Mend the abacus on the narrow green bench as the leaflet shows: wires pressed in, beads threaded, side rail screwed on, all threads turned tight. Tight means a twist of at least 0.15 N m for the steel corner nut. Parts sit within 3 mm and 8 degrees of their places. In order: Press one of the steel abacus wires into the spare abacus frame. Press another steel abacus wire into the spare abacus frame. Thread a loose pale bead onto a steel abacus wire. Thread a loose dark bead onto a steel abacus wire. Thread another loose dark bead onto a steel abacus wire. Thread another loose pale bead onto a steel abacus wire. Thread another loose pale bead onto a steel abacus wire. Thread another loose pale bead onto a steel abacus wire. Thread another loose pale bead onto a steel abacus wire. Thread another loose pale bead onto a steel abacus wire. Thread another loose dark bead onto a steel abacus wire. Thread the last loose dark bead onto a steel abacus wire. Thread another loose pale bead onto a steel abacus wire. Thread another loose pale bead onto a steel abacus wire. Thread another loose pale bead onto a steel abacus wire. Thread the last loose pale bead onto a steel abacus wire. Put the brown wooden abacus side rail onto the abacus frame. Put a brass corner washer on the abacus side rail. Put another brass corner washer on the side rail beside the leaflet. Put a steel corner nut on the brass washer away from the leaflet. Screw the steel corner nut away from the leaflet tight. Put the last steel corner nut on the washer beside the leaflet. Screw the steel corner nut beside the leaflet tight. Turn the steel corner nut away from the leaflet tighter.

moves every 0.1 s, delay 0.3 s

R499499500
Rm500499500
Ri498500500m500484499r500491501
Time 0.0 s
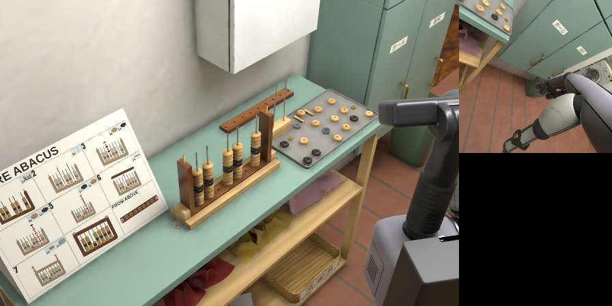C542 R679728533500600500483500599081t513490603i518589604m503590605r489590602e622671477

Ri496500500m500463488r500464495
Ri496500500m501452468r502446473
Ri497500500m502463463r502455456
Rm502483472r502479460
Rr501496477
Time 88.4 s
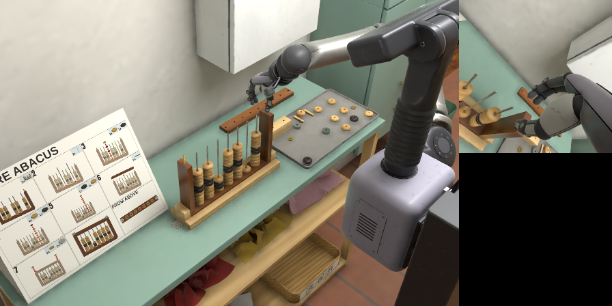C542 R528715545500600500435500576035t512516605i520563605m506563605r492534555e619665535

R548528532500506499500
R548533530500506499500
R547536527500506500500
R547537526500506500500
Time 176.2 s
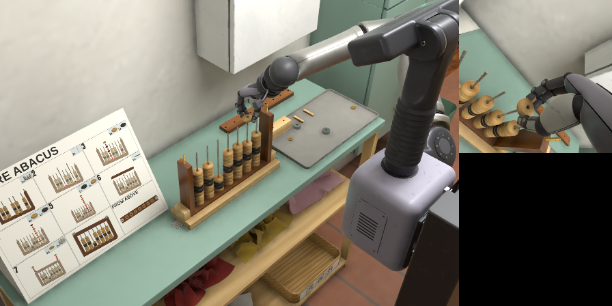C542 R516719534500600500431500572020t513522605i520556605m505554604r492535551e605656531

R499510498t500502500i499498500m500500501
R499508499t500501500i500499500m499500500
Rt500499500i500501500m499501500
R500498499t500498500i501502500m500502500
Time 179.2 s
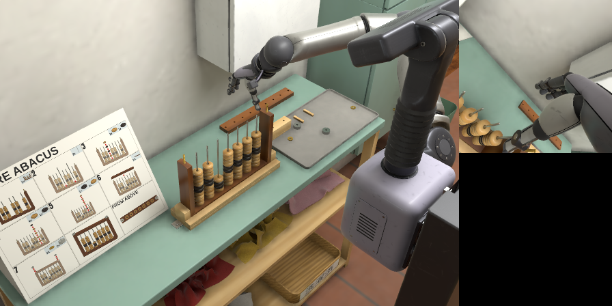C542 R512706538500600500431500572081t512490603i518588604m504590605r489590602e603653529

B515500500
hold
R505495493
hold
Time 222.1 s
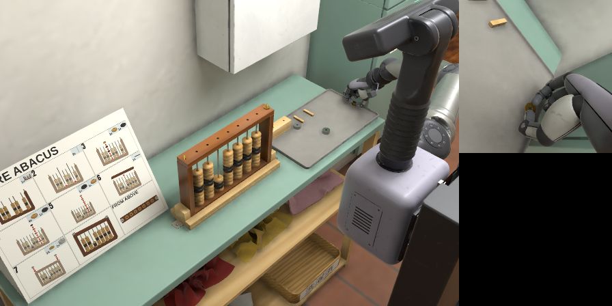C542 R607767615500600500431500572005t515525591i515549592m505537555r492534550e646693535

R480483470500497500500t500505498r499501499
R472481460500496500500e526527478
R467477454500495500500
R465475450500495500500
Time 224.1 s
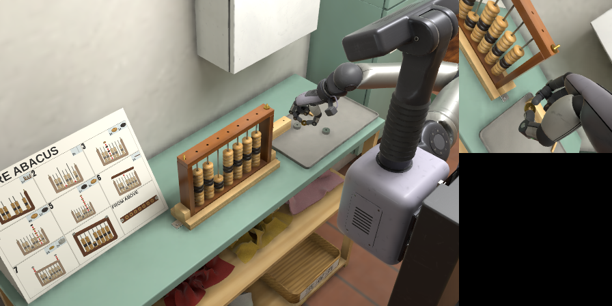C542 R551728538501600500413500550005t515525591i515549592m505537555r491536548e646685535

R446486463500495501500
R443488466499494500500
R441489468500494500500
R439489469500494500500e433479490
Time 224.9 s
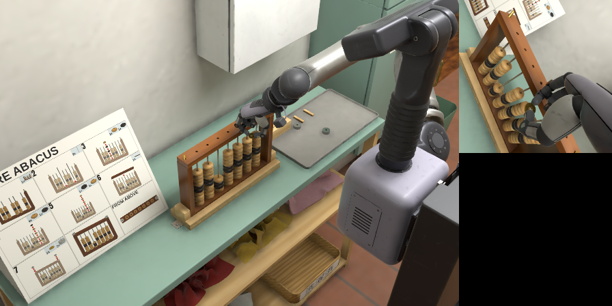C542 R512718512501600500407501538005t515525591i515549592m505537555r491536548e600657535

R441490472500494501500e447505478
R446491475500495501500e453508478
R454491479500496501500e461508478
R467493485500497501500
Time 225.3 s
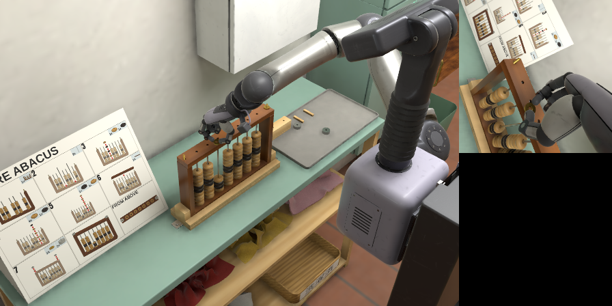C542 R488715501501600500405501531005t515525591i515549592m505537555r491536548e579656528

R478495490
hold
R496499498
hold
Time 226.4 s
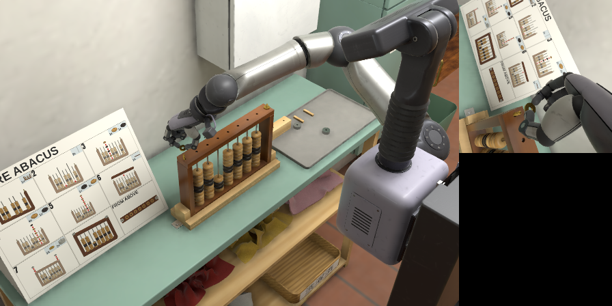C542 R475713495500600499404500528005t515525591i515549592m505537555r491536548e566659520

hold
R500504498
R501508498
R501510498
R500509499
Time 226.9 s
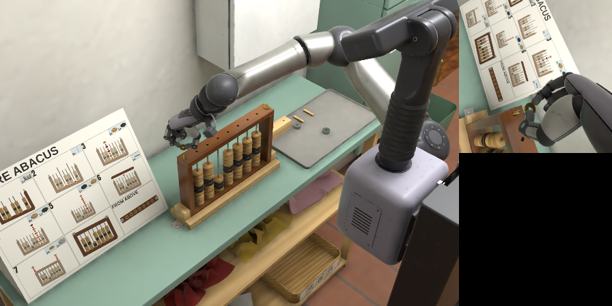C542 R475712496500600499404500528005t515525591i515549592m505537555r491536548e567659520

R500507499
R500505499
R500504499
R500504499
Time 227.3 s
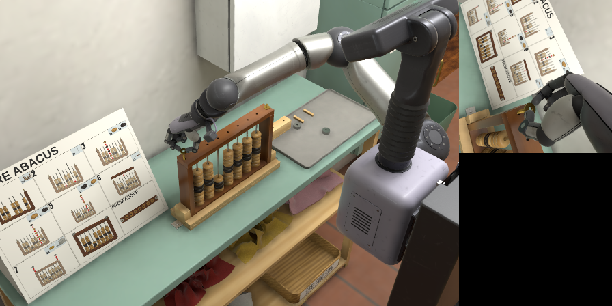C542 R475716495500600500404500528005t515525591i515549592m505537555r491536548e566659520

R500504499
R501503499
R501502499
hold
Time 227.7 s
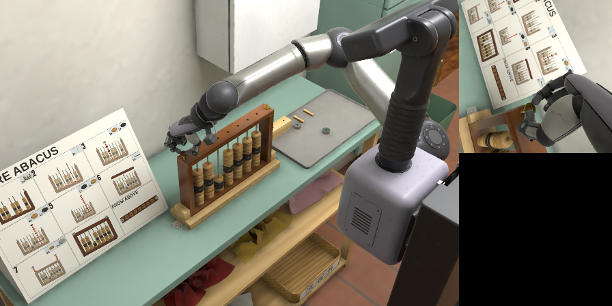C542 R475718495500600499404500528005t515525591i515549592m505537555r491536548e566660520

hold
hold
R500502499
R500504499
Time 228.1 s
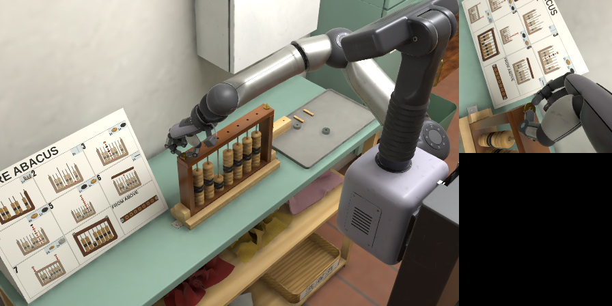C542 R476719495500600499404500528005t515525591i515549592m505537555r491536548e566660521

R500506499
R500505499t500503499i500497499
Rt500501500i500499500
R500501499t500499500i500501500
Rt500498500i500502500
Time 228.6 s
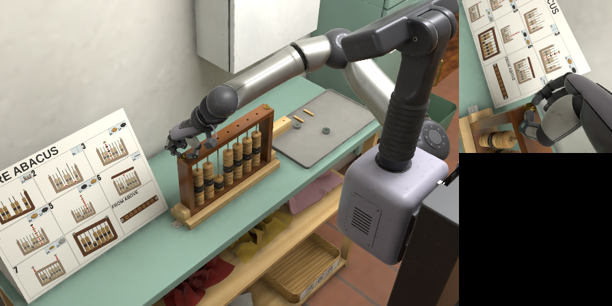C542 R475720495500600500404500528005t515525591i515549592m505537555r491536548e565660521

Rt500496501i500504500
Rt499495500i499508500m500500503r500499503
Rt500497500m500500505r500499504
Rm500500505r501498505
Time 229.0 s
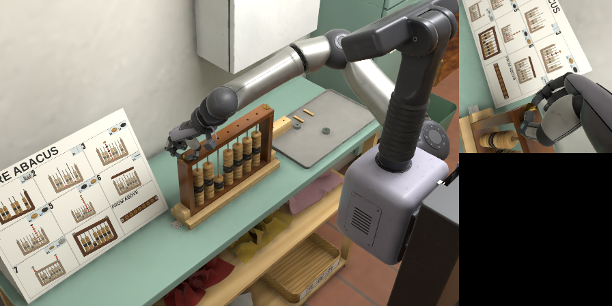C542 R475721495500600500404500528008t515523591i515551592m505537555r491536548e565660520

Rm500500505r501499504
R501494500r500500503e501501502
R501487500r500500502e502499502
R500476500e504495500
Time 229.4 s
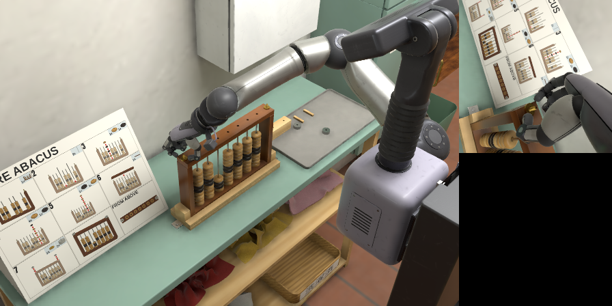C542 R475721495500600499404500528014t515520591i514558592m505537560r492534553e565660520

R500468499e505491497
R500469499e504492497
R501476498
R501487499
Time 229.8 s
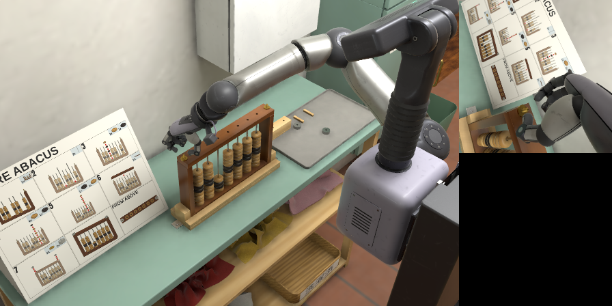C542 R475712495500600499404500528014t515520591i514558592m505537562r492534555e566659521

R500494499
hold
hold
hold
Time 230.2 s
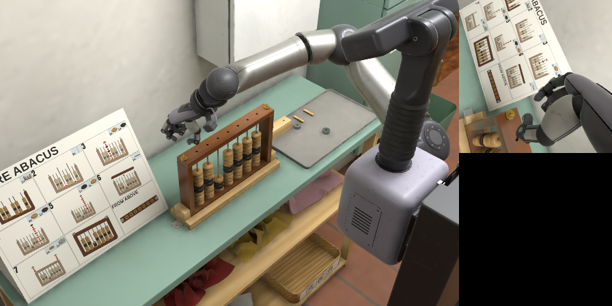C542 R476708495500600499404500528014t515520591i514558592m505537562r492534555e567657520

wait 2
Ri500501502m500500501
Rt500495506i500507508m499501510
Rt500484513i501519513m498512530
Rt500475513i503527511m499531540
Rt500474506i505523504m500549532
Rt498483500i505512499m501539515
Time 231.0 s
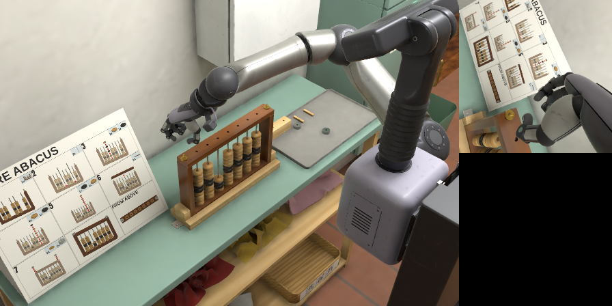C542 R476708495500600499404500528019t515518594i514562597m505537568r492534555e567657520

Rm502524502
Rm501511499
Ri501503499
hold
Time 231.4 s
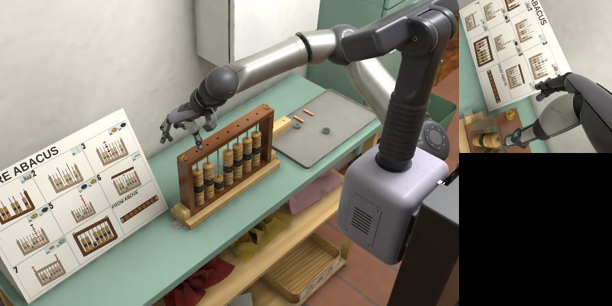C542 R476708495500600499404500528080t514491604i519586605m505582606r492534555e567657520

hold
hold
R503500503501499500500t500512501i500492500m500491500
R507500508t500516501i500488500m500487500
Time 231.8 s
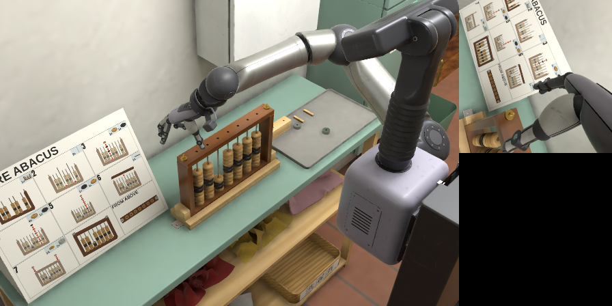C542 R476708495500600499404500528081t513490603i520587605m505589605r492534555e567657520

R515499518500498500500i500489500m500487500
R523499527500497500500t500511500i500490500m500488500
R531499537500495500500t500512500i500488500m500488500e536506529
R536499544500494500500t500507500i500489500m500488500e543510532
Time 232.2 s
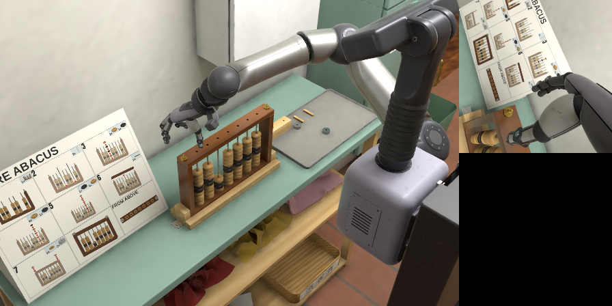C542 R478708498500600500404500527061t513503605i520576605m505578605r492534555e570657522

R539499548500494500500t500506500i500496500m500495500e547513532
R540500550500494500500t500499500e548514528
R540500550500494499500t500509499i500495499m500497499e548516524
R540500549500494499500t500502500i500497500m500498500e547519520
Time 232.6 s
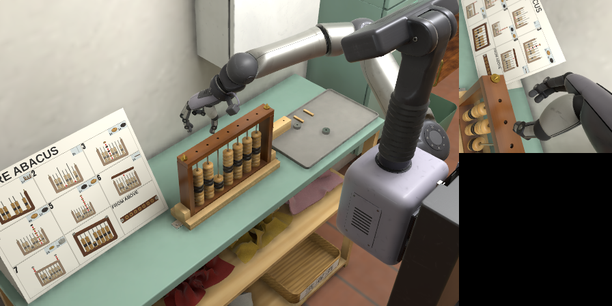C542 R490708513499600500402499520040t513513605i520565605m505565605r492534555e584660533

R540499549500494499500t500509498i500495499m500495499
R540499549500494500500t500498500i500501500m500499500
R540499549500494500500
R540500549500494499500m500501501
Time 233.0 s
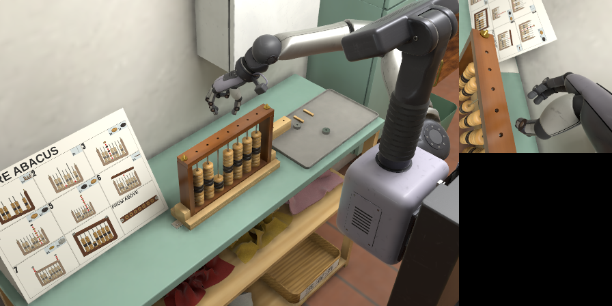C542 R504708531500600500401500513032t513518604i520562605m505563605r492534555e602666540

R541503548500494499500e535520504
R542507546500494499500e533522503
R543515542501494500500e533524501
R544522538501494500500
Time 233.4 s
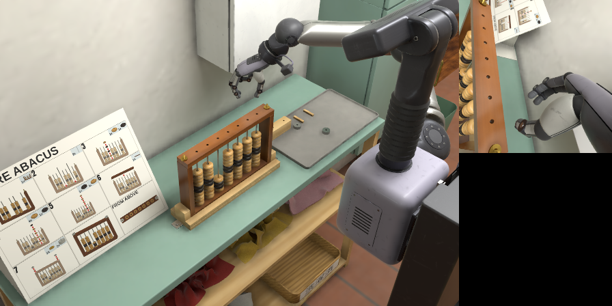C542 R519708549500600500400500505035t513516604i520563605m505563605r492534555e616673543

R545530531500494500500
R544536526500494499500
R544541521500494499500
R542543518500493500500
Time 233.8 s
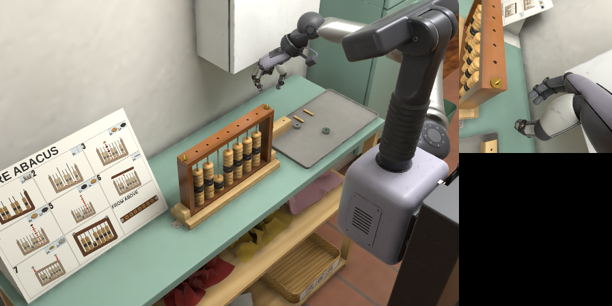C542 R535715563499600500400499498035t513516604i520563605m505563605r492534555e628681542

R542544517500494500500
R542545516500494500500
R542545517501494499500
R542545517501494499500
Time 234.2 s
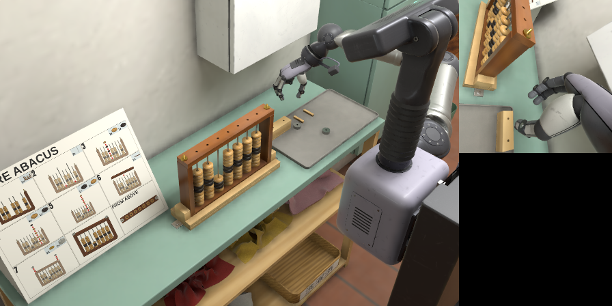C542 R551731571499600499401499490035t513516604i520563605m505563605r492534555e638688539

R542544517500494500500
R541543516500494500500
R537539514500495500500
R531533512500495500500
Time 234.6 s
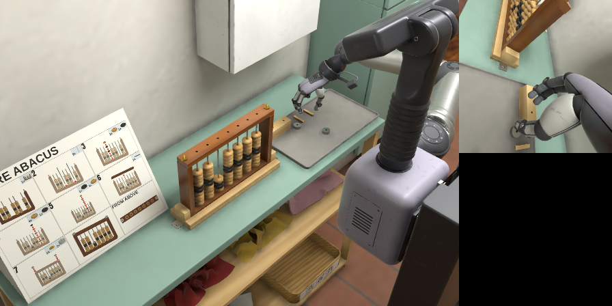C542 R566747577500600500402500483035t513516604i520563605m505563605r492534555e644693536

R523523509
R515515506501498499500
R507507502501499499500
hold
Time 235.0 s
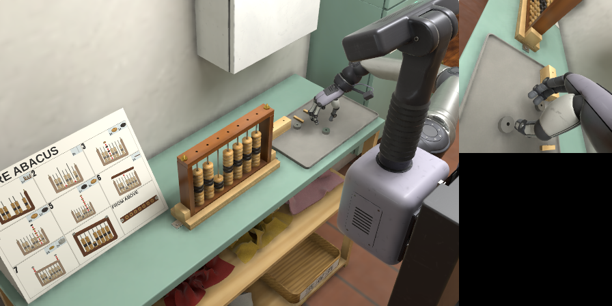C542 R578760582499600499403499477035t513516604i520563605m505563605r492534555e646696536

R500500499
hold
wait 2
R499499499
R498499499
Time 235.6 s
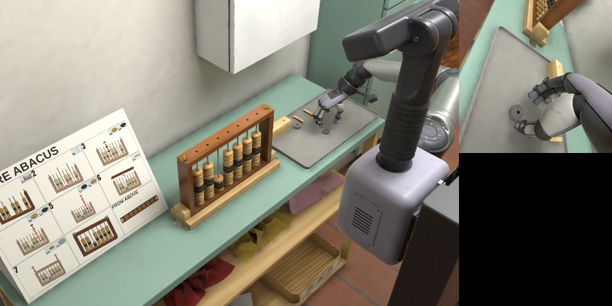C542 R580762582500600500403500476035t513516604i520563605m505563605r492534555e646696536

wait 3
R500502499
R500506499
R499513499
R499517500
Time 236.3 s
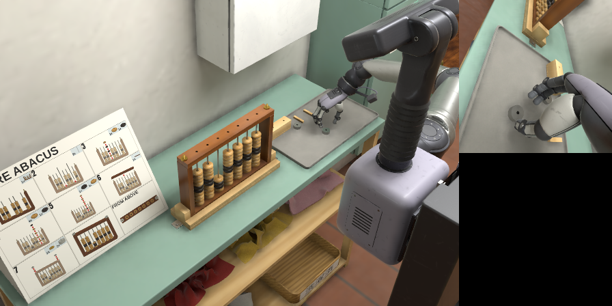C542 R580762582500600500403500476035t513516604i520563605m505563605r492534555e645696536

R499516500
R500512500
R500507499
hold
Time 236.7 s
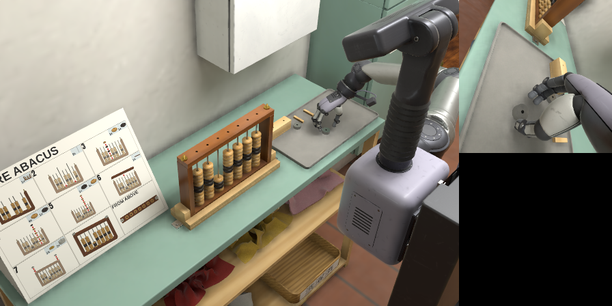C542 R580766582500600500403500476035t513516604i520563605m505563605r492534555e644697537

hold
Rt500504500i500497500m500496500
Rt500510500i500490500m500490500
Rt500504500i500499500m500498500
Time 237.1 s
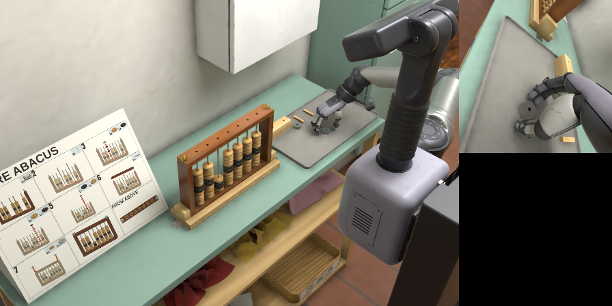C542 R580769582500600500403500476035t513516604i520563605m505563605r492534555e643697537

Rt500508499i500497500m500496499r500500498
Rt501511497i499495499m500495498
Rr500500497
R499498499
R499494499m500495499r500500498
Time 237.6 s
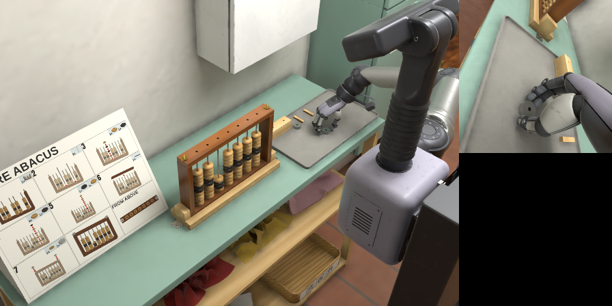C542 R580769582500600500403500476022t513523604i520559605m505557605r492534554e643697537

R499487499t500506499i500497499m500496499r500500498
R498476498t500504499r500500498
R495467496500499500500m500497499r500500498
R488460491500494500500t500505499i500498500r500500498
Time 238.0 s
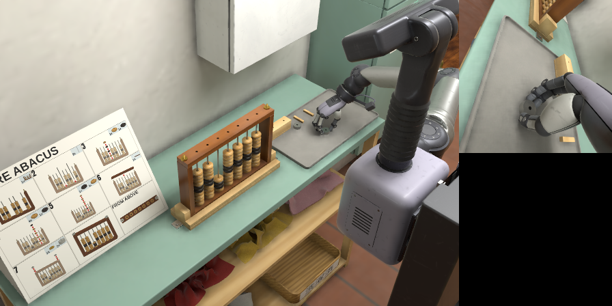C542 R580768582500600500403500476018t513525603i520556605m505556605r492534552e644697537

R480457485500489500500t500506499m500496499r500501498
R471454479500483500500
R465453474500481500500
R463451472500479500500t500507498i499496499r500501499e480489511
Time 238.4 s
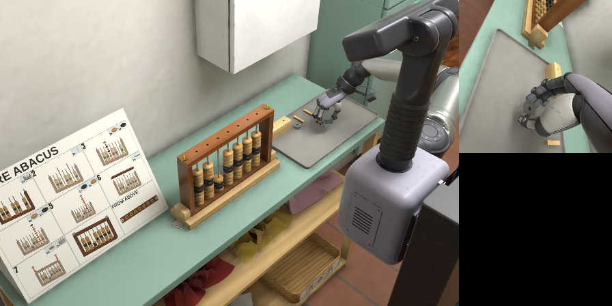C542 R577757581500600500404500472019t513524604i520556605m505556605r492534549e645695536

R462451472500479500500e475487512
R462452471499479500500e472487512
R460452471500479500500t501508498m500495498r500501499
R459455469500479500500
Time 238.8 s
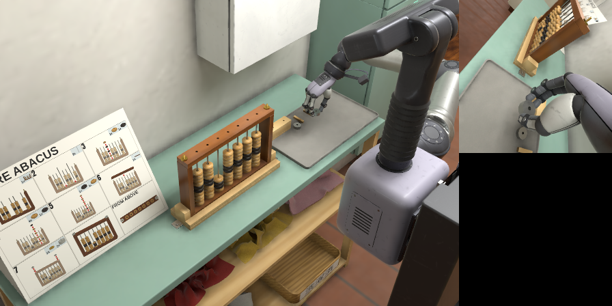C542 R565740572500600501413500450019t513525604i520556605m505556605r492535548e639690539

R457457468500479500500
R455461467500479500500
R454465466500480500500
R457471468500482500500
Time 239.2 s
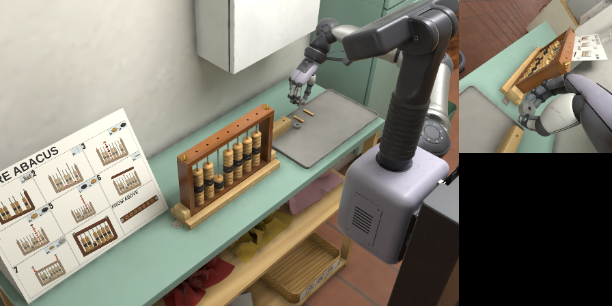C542 R549722561500600500431500427018t513525604i520556605m506555605r492536547e626684543

R463477471500484500500t500509498
R473484479500488500500
R482489486500492500500i500496499
R491494492
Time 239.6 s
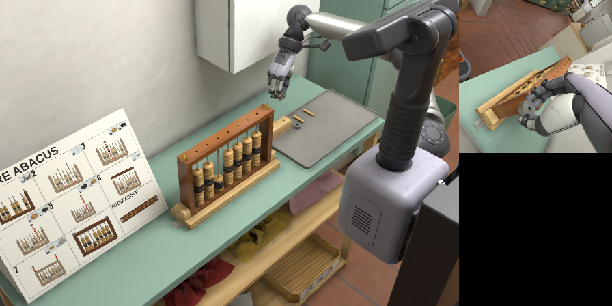C542 R535712551500600500448500415018t513525604i520556605m506555605r492536547e610677544

hold
R499498498t501510497i499495499
Rm499495498
hold
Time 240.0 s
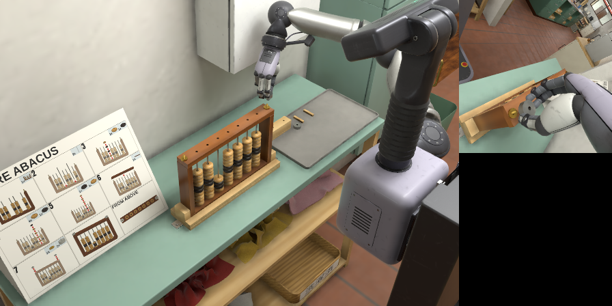C542 R529708546500600500456500410018t513525604i520556605m506555605r492536547e604676544

R500500499
R501504499e501506502
R501509499t501506498i499496499m500496499
R501512499t501506499
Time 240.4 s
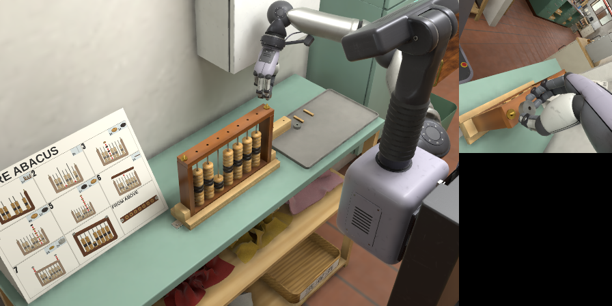C542 R528708546500600500456500410018t513525604i520556605m505555605r492536547e604675544

R501511499
R500509499
R500506499
R500505499
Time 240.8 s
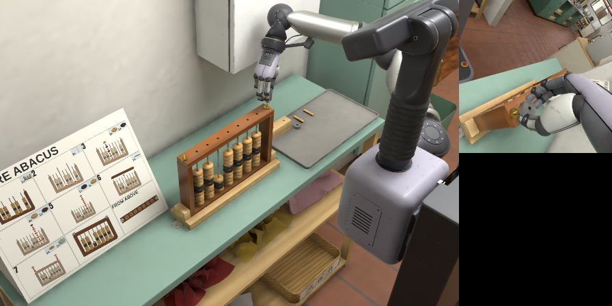C542 R529711546500600500456500410018t513525604i520556605m505555605r492536547e605678545

R500503499
R499502498
hold
R498500498
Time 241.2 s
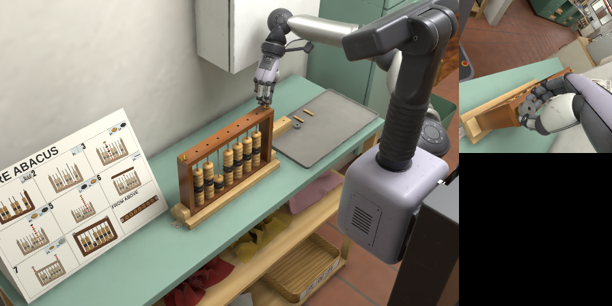C542 R529714547500600500456500410018t513524604i520556605m505555605r492536547e605679545

R498500498t500507498m501497499r500500501
R499501499
R501502499
hold
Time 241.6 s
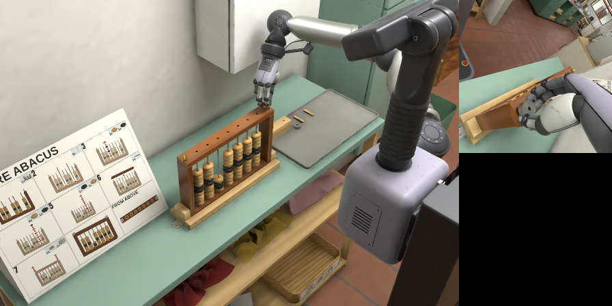C542 R529714546500600500456500410018t513524604i520556605m505555605r492536547e605679545

hold
hold
hold
R500500499t500508498r500500499
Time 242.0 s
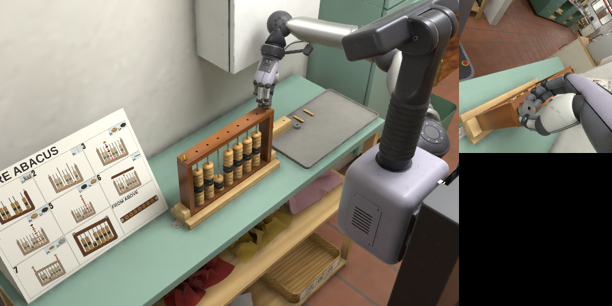C542 R529715546500600500456500410018t513524604i520556605m506555605r492536548e605679545

R500502499t500509498
R500503499
R500502499500504500500
R500501499500523500500m500496499
R501500499500545500500
R501499498500561500500i499495499e549497495
